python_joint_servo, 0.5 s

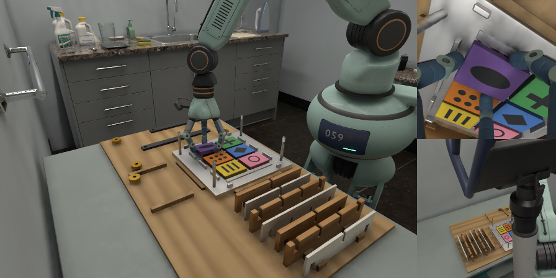R joints 39 42 105 26 29 134, 387 -287 48, 10 10 -99, -96 27 -7, 58, tips 0 -36 146, 32 19 146, -34 19 147. Torso joints 291. Base. Camera 900 217 446, -64 -61 -46, -69 73 -1
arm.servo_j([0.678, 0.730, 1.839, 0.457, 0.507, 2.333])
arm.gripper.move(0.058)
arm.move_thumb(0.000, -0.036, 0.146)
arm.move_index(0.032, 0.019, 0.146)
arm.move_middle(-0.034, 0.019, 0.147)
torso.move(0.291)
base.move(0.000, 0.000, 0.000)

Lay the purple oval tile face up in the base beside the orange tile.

arm.servo_j([0.680, 0.732, 1.838, 0.463, 0.508, 2.325])
arm.gripper.move(0.079)
arm.move_thumb(0.000, -0.045, 0.146)
arm.move_index(0.043, 0.025, 0.147)
arm.move_middle(-0.042, 0.025, 0.147)
